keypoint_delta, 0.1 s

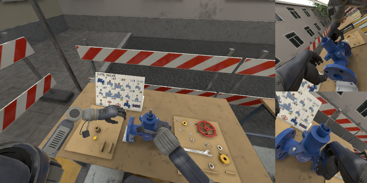R 107 583 252, -7 100 2, 31 0 95, 6, tips 17 31 107, 18 61 108, 6 44 67, -10 42 60, -21 40 54. L -101 547 319, 43 89 15, -84 46 -30, 40, tips 15 -19 124, 21 -74 125, 4 -74 125, -12 -75 122, -28 -77 109. Base. Camera 1490, 0 70 71, 100 0 0

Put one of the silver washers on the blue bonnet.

R501501500500501504498501496t500501499i501497498m500500499r500500500l500500499 L500500500496502498504498501t500500499i500500500m500500500r500500500l500500500 B500500500
